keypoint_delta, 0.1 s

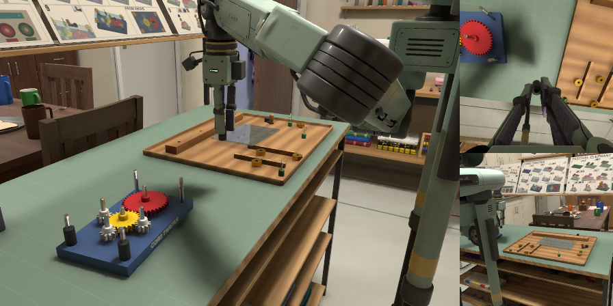R -15 223 750, 1 100 1, 33 -1 94, 15. Base. Camera 384, 0 36 93, 100 0 0

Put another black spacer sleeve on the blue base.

R466505459502500505495501493
